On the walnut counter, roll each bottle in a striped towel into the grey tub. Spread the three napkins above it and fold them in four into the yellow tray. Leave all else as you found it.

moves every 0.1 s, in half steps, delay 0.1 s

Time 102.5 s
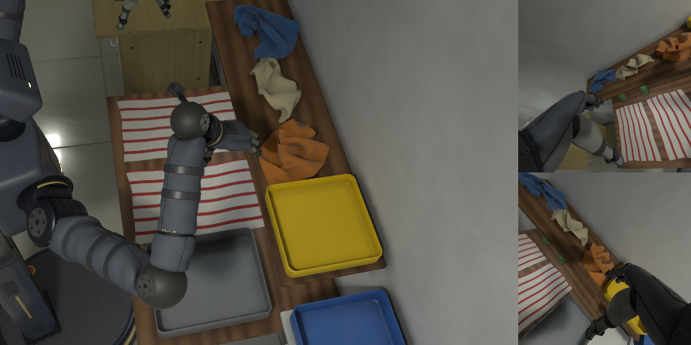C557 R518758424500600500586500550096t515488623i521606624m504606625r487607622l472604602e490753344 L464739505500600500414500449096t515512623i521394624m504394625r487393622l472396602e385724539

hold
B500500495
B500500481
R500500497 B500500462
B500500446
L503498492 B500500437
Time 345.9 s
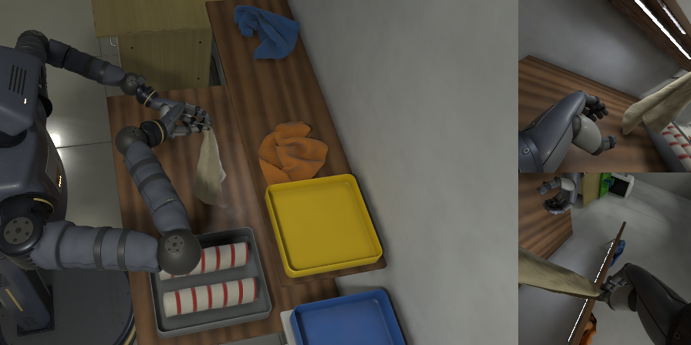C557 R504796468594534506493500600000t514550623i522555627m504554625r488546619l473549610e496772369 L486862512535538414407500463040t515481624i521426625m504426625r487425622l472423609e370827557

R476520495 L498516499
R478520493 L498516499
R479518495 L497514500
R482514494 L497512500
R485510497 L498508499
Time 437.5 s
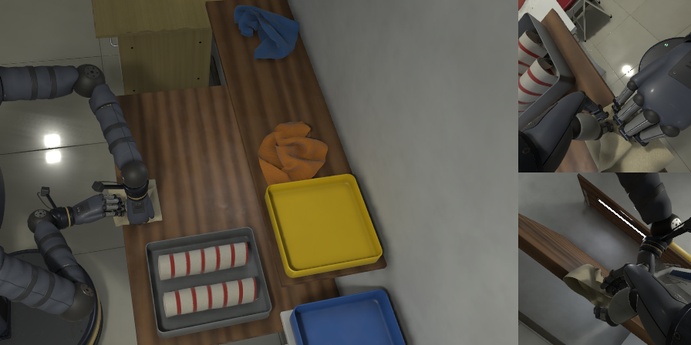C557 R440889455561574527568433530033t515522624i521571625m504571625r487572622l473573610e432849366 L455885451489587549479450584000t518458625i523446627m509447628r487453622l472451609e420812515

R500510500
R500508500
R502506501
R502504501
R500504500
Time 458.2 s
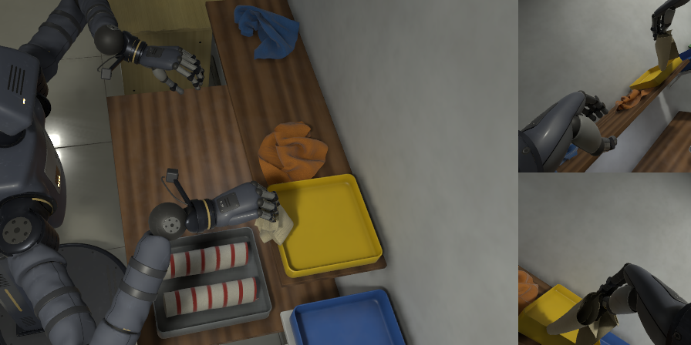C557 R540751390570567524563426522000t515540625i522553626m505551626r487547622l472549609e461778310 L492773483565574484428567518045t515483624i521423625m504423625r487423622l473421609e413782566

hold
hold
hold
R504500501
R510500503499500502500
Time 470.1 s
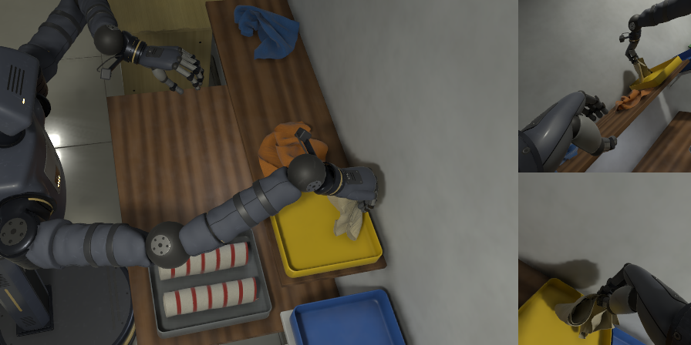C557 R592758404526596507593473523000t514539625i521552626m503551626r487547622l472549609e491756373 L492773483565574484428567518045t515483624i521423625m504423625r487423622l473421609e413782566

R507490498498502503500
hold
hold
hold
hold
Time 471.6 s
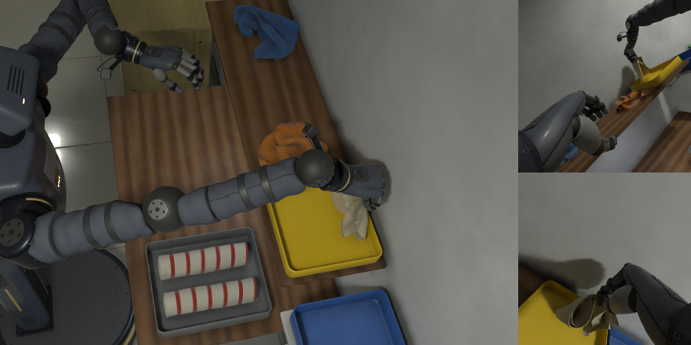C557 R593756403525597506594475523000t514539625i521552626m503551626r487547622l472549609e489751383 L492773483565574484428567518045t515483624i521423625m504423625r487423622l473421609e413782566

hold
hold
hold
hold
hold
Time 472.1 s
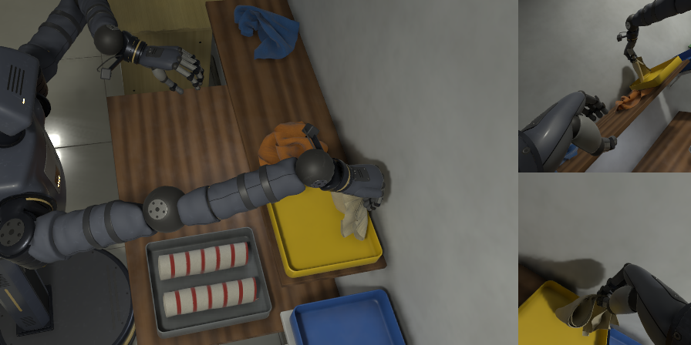C557 R593756403525597506594475523000t514539625i521552626m503551626r487547622l472549609e489751383 L492773483565574484428567518045t515483624i521423625m504423625r487423622l473421609e413782566

R496498499e505502486
R491498498500500503500e504508471
R485500494499500504500e506510462
R477500491498500506500e505510456
R468500489497500510500e499508454
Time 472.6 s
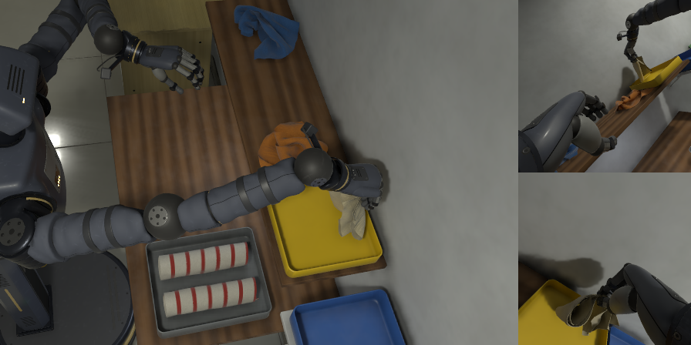C557 R591756403523597506595477523000t514539625i521552626m503551626r487547622l472549609e490753375 L492773483565574484428567518045t515483624i521423625m504423625r487423622l473421609e413783566

R460498488498498513500e498504456
R453498486498498513500
R451498486498500513500
R453500486497500515500
R458502486496500512500
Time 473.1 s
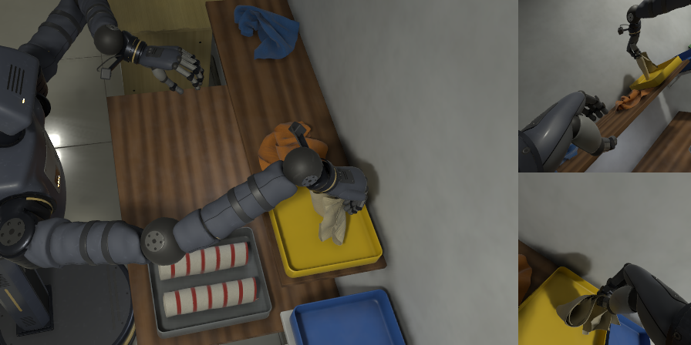C557 R579756399512599503596488523000t514539625i521552626m503551626r487547622l472549609e489754364 L492773483565574484428567518045t515483624i521423625m504423625r487423622l473421609e413782566

R461506489496500512500
R466510489497500510500
R473514493498500509500
R482518494498498509500
R491522496
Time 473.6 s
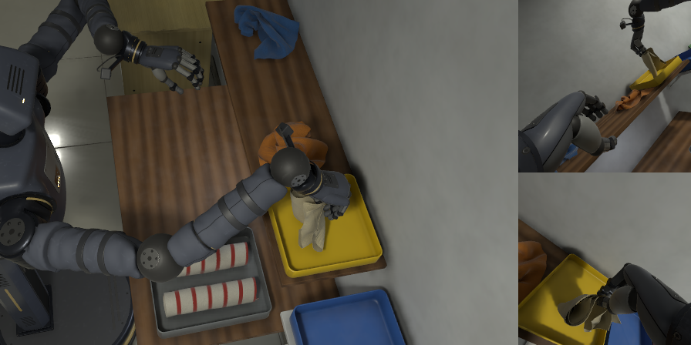C557 R570758396503600501597497524000t514539625i521552626m503551626r487547622l472549609e488756357 L492773483565574484428567518045t515483624i521423625m504423625r487423622l473421609e413782566

R498524499499500504500
R506524499
R510524500
R515524503
R519522504502500501500
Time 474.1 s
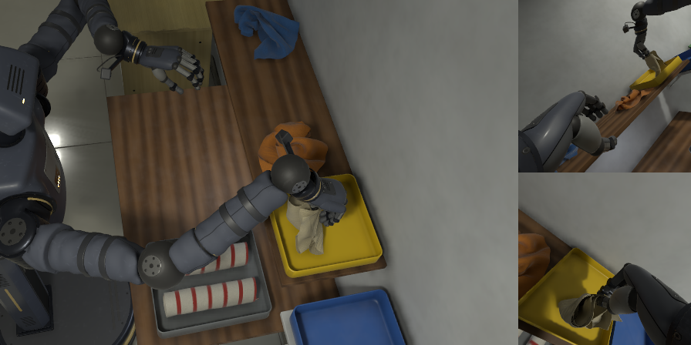C557 R571765396500600500597500524000t514539625i521552626m503551626r487547622l472549609e489760356 L492773483565574484428567518045t515483624i521423625m504423625r487423622l473421609e413782566

R521522505504500501500
R519522504506500499500
R522522504507500498500
R522520504507500498500
R522520504507500500500
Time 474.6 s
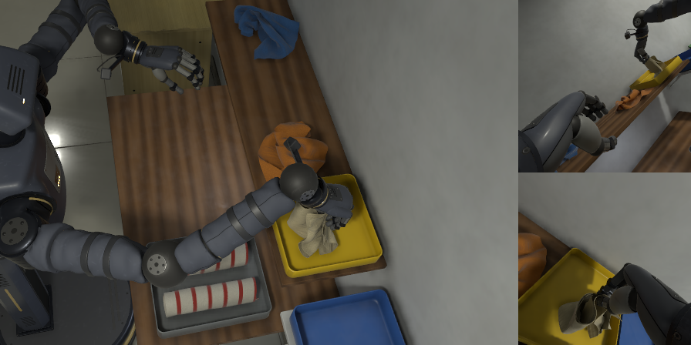C557 R576770397500600504597499524000t514539625i521552626m503551626r487547622l472549609e491762358 L492773483565574484428567518045t515483624i521423625m504423625r487423622l473421609e413782566

R522520504507500500500
R522520504507500498500
R521520505507500498500
R519520504507502498500
R519518504507502498500
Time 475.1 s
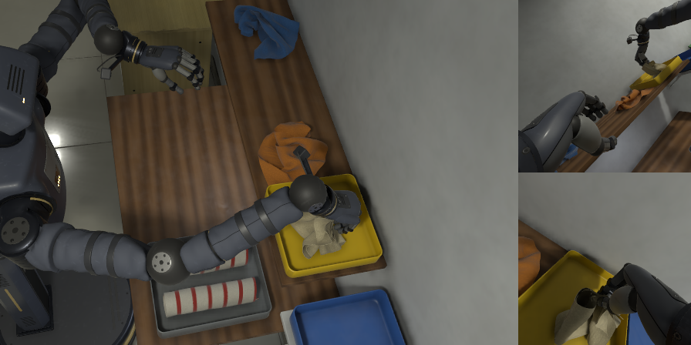C557 R582776399501599511597497524000t514539625i521552626m503551626r487547622l472549609e492766361 L492773483565574484428567518045t515483624i521423625m504423625r487423622l473421609e413782566

R518518503505500496500
R518520503505500496500
R518520503505500496500
R518520503505500496500
R515518503504502498500
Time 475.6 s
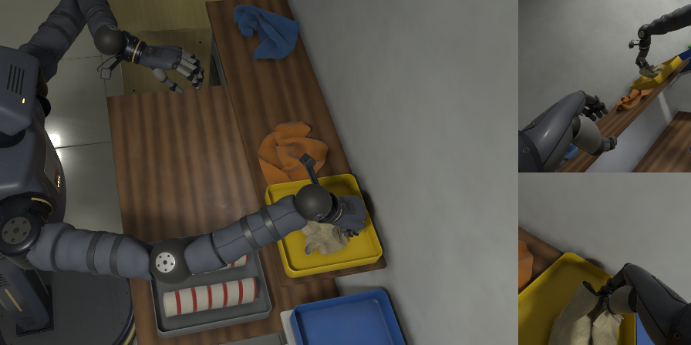C557 R587781400504599515597493523000t514539625i521552626m503551626r487547622l472549609e493768362 L492773483565574484428567518045t515483624i521423625m504423625r487423622l473421609e413782566

R513516502504502498500
R512512504504500498500
R510510503
R506506502501500498500
R503504500
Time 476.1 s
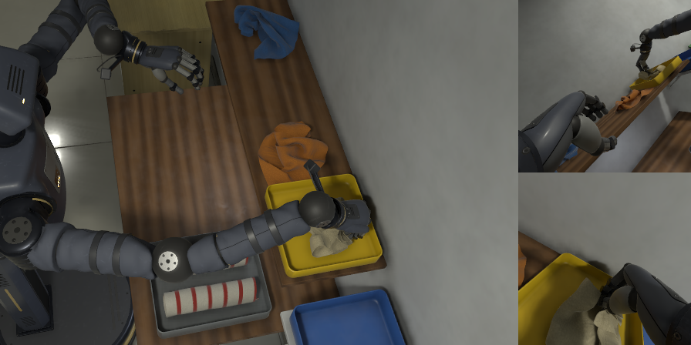C557 R591785401505598519597491522000t514539625i521552626m503551626r487547622l472549609e494770364 L492773483565574484428567518045t515483624i521423625m504423625r487423622l473421609e413782566

hold
R500500500
hold
hold
R498496499
R496492499
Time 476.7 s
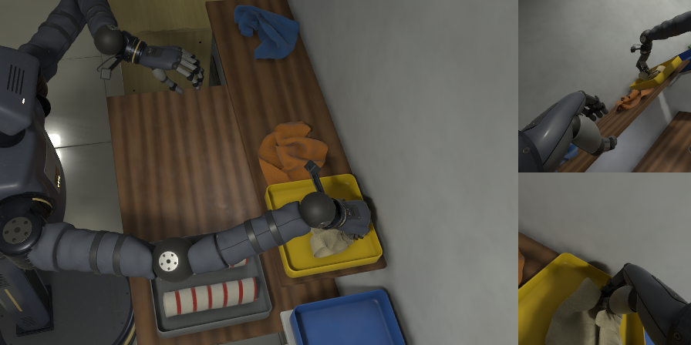C557 R591785401506598519597490522000t514539625i521552626m503551626r487547622l472549609e494771364 L492773483565574484428567518045t515483624i521423625m504423625r487423622l473421609e413782566

R491484498498500499500e496490489
R487478498e493490485
R484468498497500498500e492484484
R480462497495500496500e493484482
R477456498495500496500
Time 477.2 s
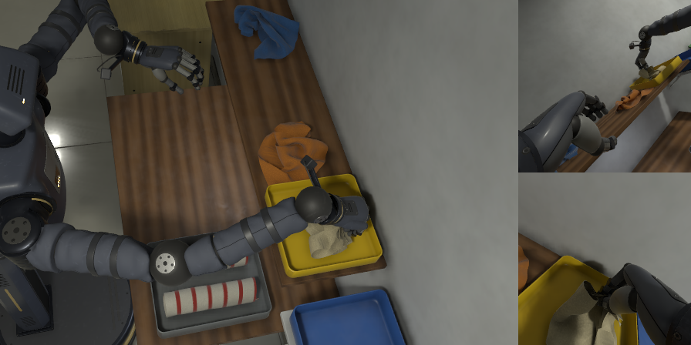C557 R588779400508598516597489522000t514539625i521552626m503551626r487547622l472549609e493767360 L492773483565574484428567518045t515483624i521423625m504423625r487423622l473421609e413782566

R475454497495500496500
R475450497495502496500
R472450497495502496500
R471448499496502495500
R471446499495504494500
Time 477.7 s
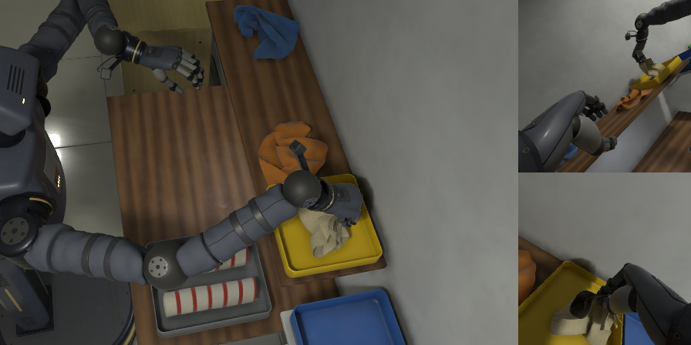C557 R581766399512599512597486521000t514539625i521552626m503551626r487547622l472549609e490763357 L492773483565574484428567518045t515483624i521423625m504423625r487423622l473421609e413782566

R468444499494504495500
R466444499494506495500
R463446503495508494500
R460450503495508494500e483474485
R455460507494508495500
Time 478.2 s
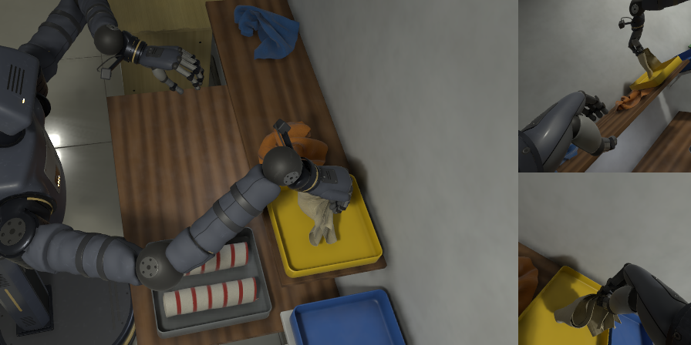C557 R572751399518598506597481516000t514539625i521552626m503551626r487547622l472549609e487756354 L492773483565574484428567518045t515483624i521423625m504423625r487423622l473421609e413782566

R448468509495510496500
R442480514497512498500
R440490518498514499500
R435500521500516500500
R431506523500516500500
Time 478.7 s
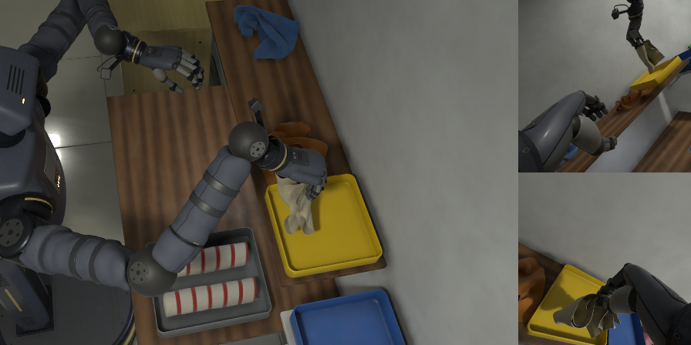C557 R559747402521598502597479507000t514539625i521552626m503551626r487547622l472549609e485754350 L492773483565574484428567518045t515483624i521423625m504423625r487423622l473421609e413782566

R428508524500516500500e490492487
R428508524500516503500e490488493
R428506524500516503500e493486500
R428506527499514502500e489478502
R433508523499514502500e481466499
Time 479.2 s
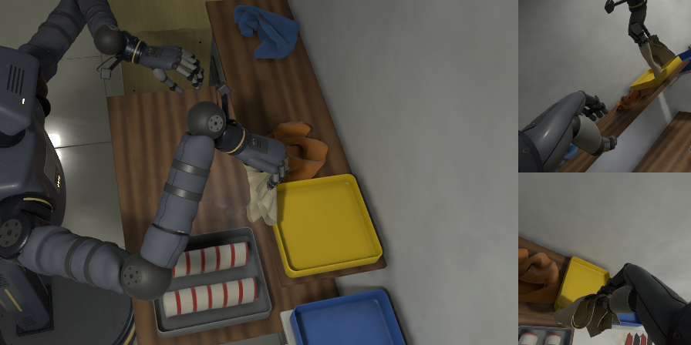C557 R538749409521598498597479491000t514539625i521552626m503551626r487547622l472549609e482750347 L492773483565574484428567518045t515483624i521423625m504423625r487423622l473421609e413782566

R440506520500514500500e476460499
R450504518502512501500e476462499
R460504513500508503500e479468502
R474502508499504502500e484476501
R484502505499504502500e487482500
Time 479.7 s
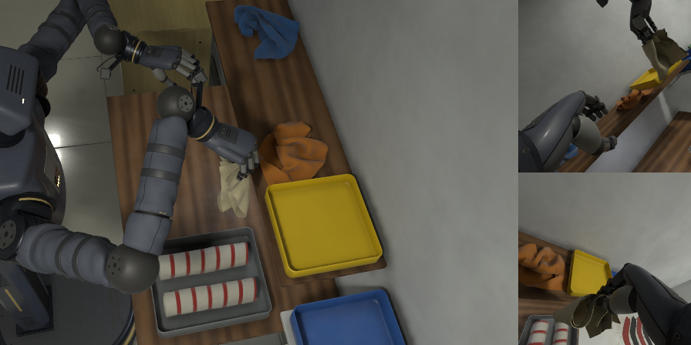C557 R526750413521598496596479482000t514539625i521552626m503551626r487547622l472549609e477742347 L492773483565574484428567518045t515483624i521423625m504423625r487423622l473421609e413782566

hold
R499500502500500500500
R500500500
hold
hold
hold
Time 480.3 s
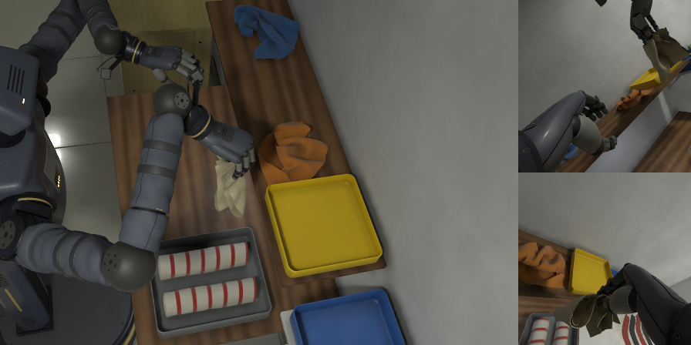C557 R524750414520598496596479481000t514539625i521552626m503551626r487547622l472549609e475740347 L492773483565574484428567518045t515483624i521423625m504423625r487423622l473421609e413782566

hold
hold
hold
hold
hold
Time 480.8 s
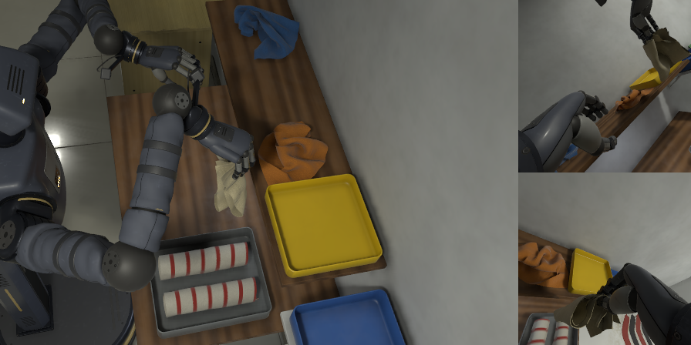C557 R524750414520598496596479481000t514539625i521552626m503551626r487547622l472549609e475740347 L492773483565574484428567518045t515483624i521423625m504423625r487423622l473421609e413782566

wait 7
L500498497497498500500
R500500500503500500500e491492496 L502496494496498502500
Re488490493 L504494488493496502500
R498498499504500501500 L503490482489492504500t500501500i500499500r500499500l500499500
R500498497507500500500 L503486475485490507500
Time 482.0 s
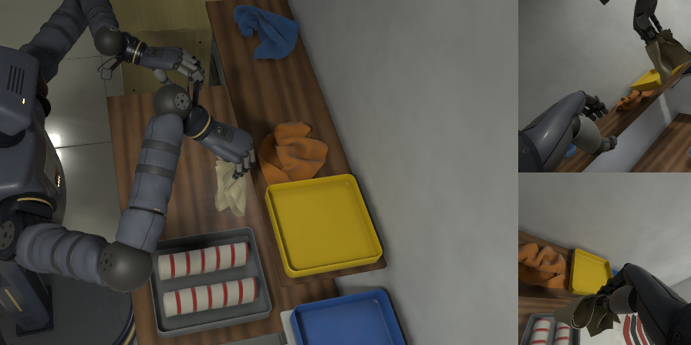C557 R524750414520598498596480481000t514539625i521552626m503551626r487547622l472549609e474739347 L493772481564575482426566511045t515483624i521423625m504423625r487423622l473420609e417782564

R501500498507500500500 L507484470481488509500m500499500
R501502498507500500500e496500489 L511482466477486508500
R500500497509500502500 L510480463477484508500
R500498497510500500500 L507480463476484509500
R500500497510500500500 L507480463476484509500t500501500i500499500m500499500r500499500l500499500
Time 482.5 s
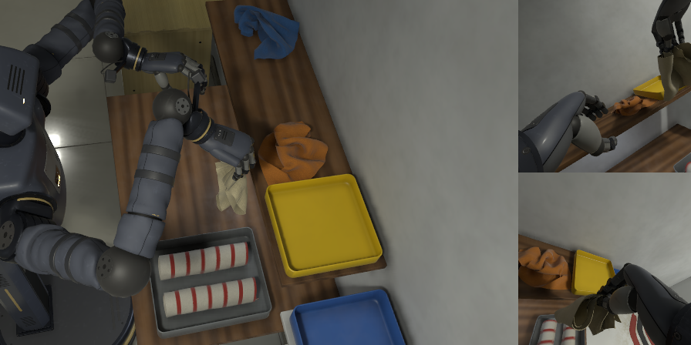C557 R525750414520598505596481479000t514539625i521552626m503551626r487547622l472549609e473739344 L495768473561575475421561491047t515484624i521422625m504422625r487422621l473420609e429778558

R500500497507500500500 L510480463476484509500
R498500499507500500500 L510480463476482509500t500501500i500499500
R500500500509500502500 L509480462476484509500
R500500500510498500500 L509480462476484509500t500501500i500499500r500499500l500499500
R500498497510498500500 L509480462474486508500e536476455
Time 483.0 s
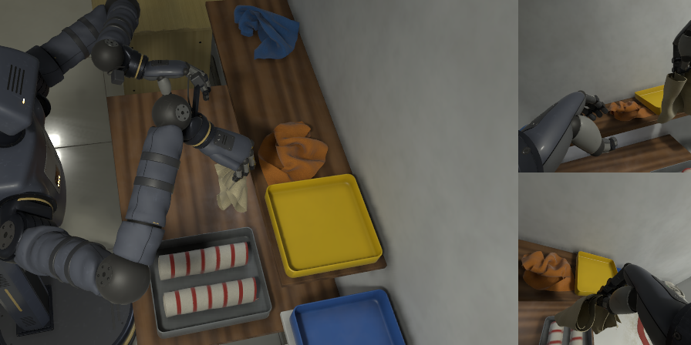C557 R525751414520597513596484478000t514539625i521552626m503551626r487547622l472549609e473742341 L497762462558574466419547464049t515485625i521421625m504421625r487421621l473419609e446771543

R500500497509500502500 L510480460472486507500
R498500499509500502500 L511482458474488505500
R500500500509500502500 L512482457472490504500
R501500498509500502500 L514480453472492501500
R500500497509500502500 L514482451470494500500
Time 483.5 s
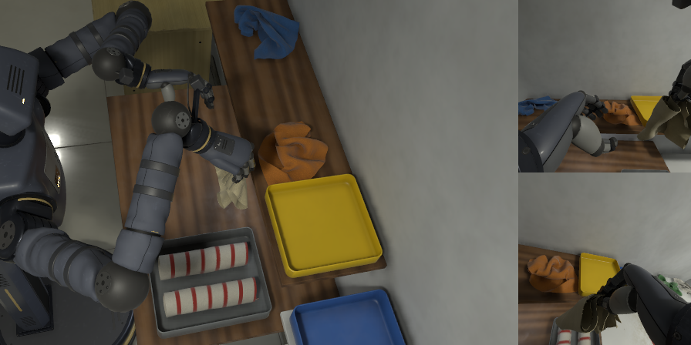C557 R525751414518596521596487477000t514539625i521552626m503551626r487547622l472549609e473744339 L501757450559566454422532446049t515485625i521421625m504421625r487420621l473418609e455767531

R500500497510498500500 L512482450470494500500
R498500499510498500500 L514482451468494499500e522496457
R498500499507500500500 L514484453471494499500
R500500500506500502500 L511486458474496498500e512490467
R500500500506498502500 L508488466478496499500e506484475
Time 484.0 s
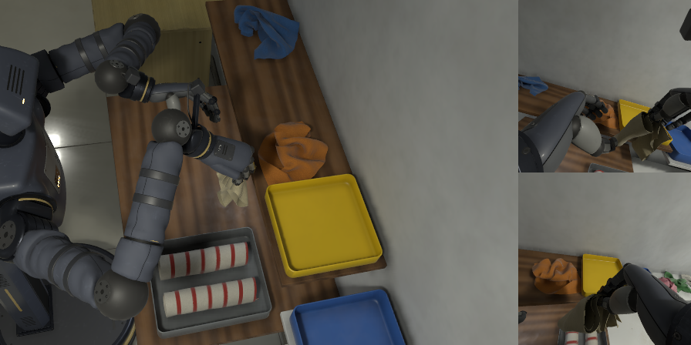C557 R525751413518594529597489477000t514539625i521552626m503551626r487547622l472549609e473746336 L504752436562552441425516435049t515485625i521421625m504421625r487420621l473418609e460767520

R500498500504498501500 L507488473484496498500e503484482
R499498502503500500500 L504492481488498499500e500486490
L503496490e497486498
R499500502 L502498497497500500500e497490500
hold
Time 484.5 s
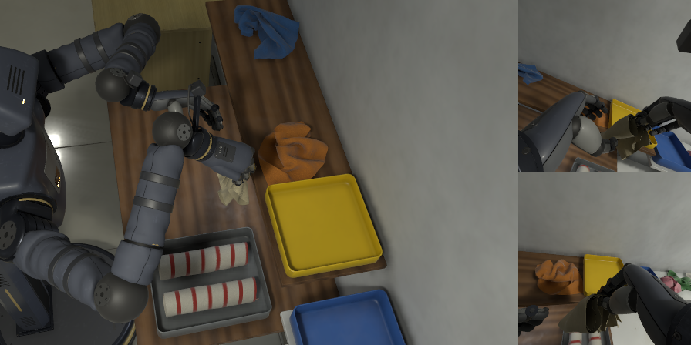C557 R525750414517593531597490477000t514539625i521552626m503551626r487547622l472549609e473747335 L506750432563546438427510433049t515485625i521421625m504421625r487420621l473418609e460763518

R500500500502500501500 L499500502
hold
hold
hold
hold
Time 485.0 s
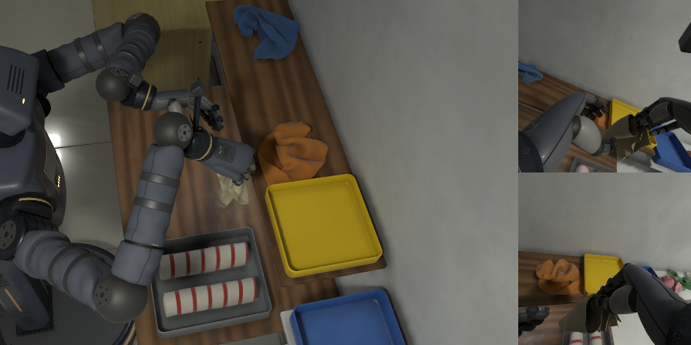C557 R525750413517593532597490477000t514539625i521552626m503551626r487547622l472549609e473747335 L506750432563546438426510433049t515485625i521421625m504421625r487420621l473418609e460763518

hold
hold
hold
R500500500498500499500 Le496494505
R500500500496498499500 L500500500500502500500e491488508
R499500502492496501500 L500500503e490488513
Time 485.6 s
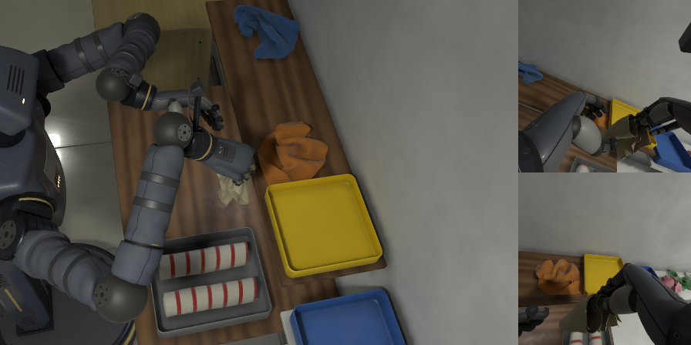C557 R525751413517594531597490477000t514539625i521552626m503551626r487547622l472549609e473747336 L506750432563546437426510433049t515485625i521421625m504421625r487420621l473418609e459761519

R498498503488496503500 L502502504501504498500e491492516
R499498504483494503500 L502504504500506497500e494502515
R502498504479492502500 L502506504500506497500t500499500i500501500r500501500l500501500e495508516
R500498503476492502500 L504506505501508498500
R500498503474490501500 L505506504502508497500
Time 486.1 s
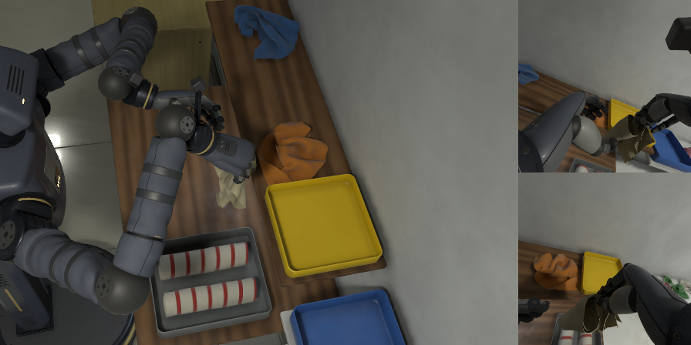C557 R525751413514597520598489483000t514539625i521552626m503551626r487547622l472549609e474744339 L506751432561545435424511436049t515485624i521421625m504421625r487420621l473418609e458761522

R499500504473490503500 L505506504502508497500m500501500
R499500504473490503500 L503506502501508498500t500499500m500501500
R499500504473490503500 L503506502500510497500
R500500503475490504500 L504506505500510497500t500499500r500501500l499501500
R501500506475490504500e497480525 L505506506502508497500i500501500
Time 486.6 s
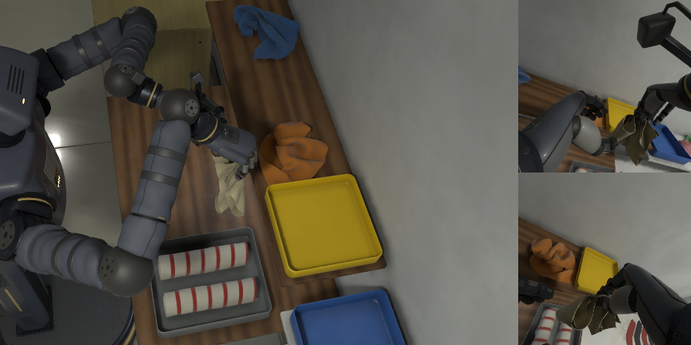C557 R524751413511599495599489496000t514539625i521552626m503551626r487547622l472549609e475740347 L507753433557544430419514443047t515484625i521422625m504422625r487421621l473419609e457766527

R499500504478492503500e490474520 L504504505502506497500
R499500502482494501500 L502504501501506498500
R500498500487496500500e490482513 L502504501t500499500
R500500500490496500500 L500502500498504499500t499500500
Lt499500500
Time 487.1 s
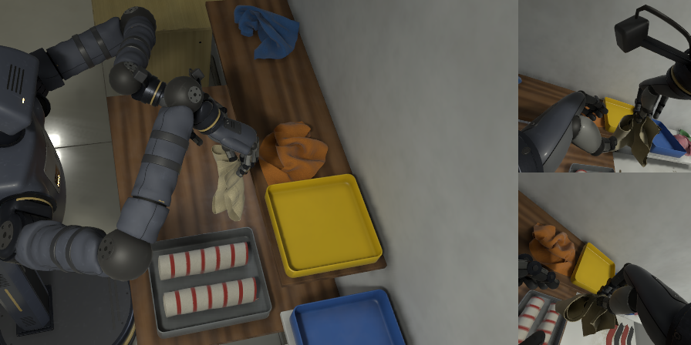C557 R525750414509597479600491504000t514539625i521552626m503551626r487547622l472549609e473735351 L508754434554544428416516447046t515483625i521422625m504422625r487422621l472420609e456768529

R499500502497498500500 L500500500t500501500
Lt501500500
hold
hold
hold
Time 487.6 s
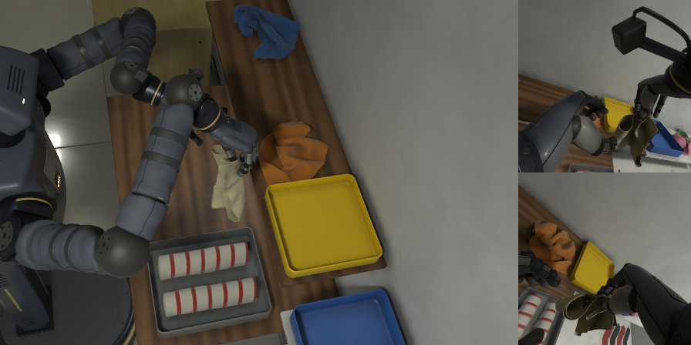C557 R525750414509597477600492505000t514539625i521552626m503551626r487547622l472549609e473734352 L508754434553544427416516448046t515484625i521422625m504422625r487422621l472420609e456769529

hold
hold
hold
hold
hold
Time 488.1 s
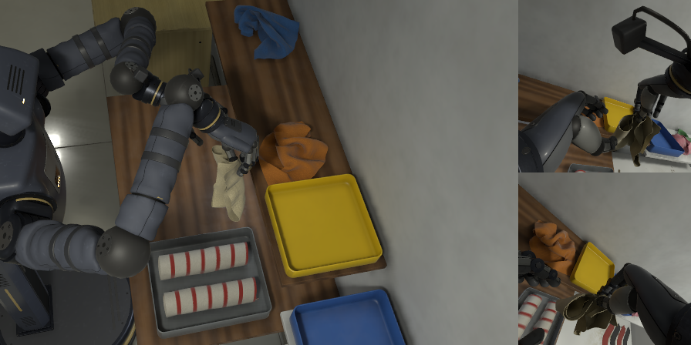C557 R525750414509597477600492505000t514539625i521552626m503551626r487547622l472549609e473734352 L508754434553544427416516448046t515484625i521422625m504422625r487422621l472420609e456769529

hold
hold
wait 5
L501500496503498500500
L502502491503496500500t500501500i500499500r500499500l500499500
L506504482502492501500
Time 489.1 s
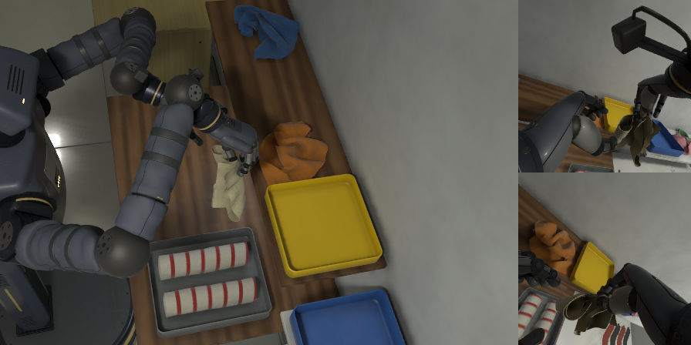C557 R525750414509597477600492505000t514539625i521552626m503551626r487547622l472549609e473734351 L508754433554544428417517448046t515484625i521422625m504422625r487422621l472420609e457768528

L508506476502488501500m500499500l500499500
L509506472504488501500t500501500
L508506469504488501500
L510508473504488501500
L511510478503492500500t500499500m500501500e508486469
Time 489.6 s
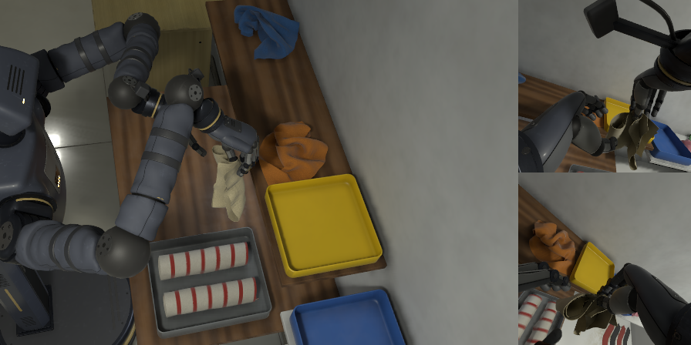C557 R525750414509597477600492505000t514539625i521552626m503551626r487547622l472549609e473734352 L511756427560547435422517440048t515485625i521422625m504421625r487421621l472419609e461764517

L512510484500496500500
L511510486m500500501r500502500l500502500
L511508488t500495499i500503500m500501500
L510508490t500499500i500502500m500502500
Lt500495500i500503500
